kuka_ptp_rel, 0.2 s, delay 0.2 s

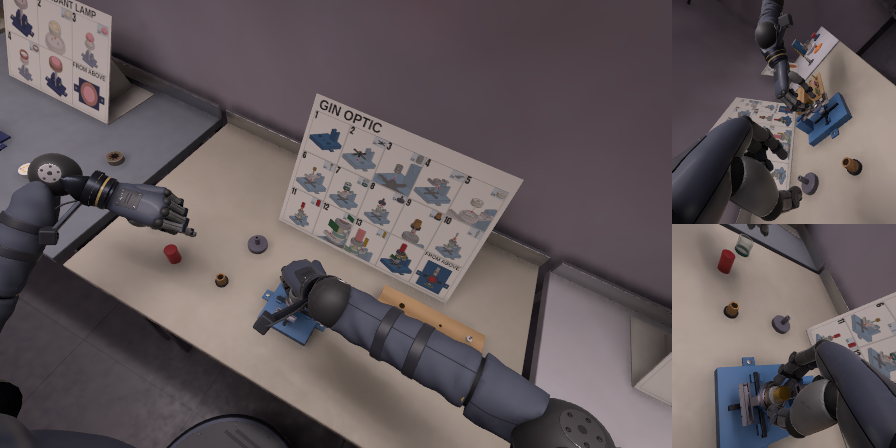R joints 80 22 -104 107 51 -47 43, 450 64 972, 0 -1 -100, 54 84 -1, 23, tips 15 27 125, 24 65 126, 6 65 125, -10 40 66, -21 39 59. L joints -8 35 29 112 97 -87 -76, 408 324 1032, 38 -31 -87, -21 89 -41, 22, tips 15 -21 124, 15 -73 125, 7 -43 74, -10 -40 66, -22 -39 59. Torso joints 804. Camera 216 -89 1647, 53 22 -82, 53 -84 12

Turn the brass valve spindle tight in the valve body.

R: PTP_REL {A1 -0.49, A2 -0.64, A3 1.08, A4 -4.91, A5 18.55, A6 -0.49, A7 -28.17}
R: GRIP(23.0)
L: PTP_REL {A1 0.02, A2 0.00, A3 -0.06, A4 0.08, A5 -0.06, A6 0.04, A7 0.08}
L: GRIP(21.9)
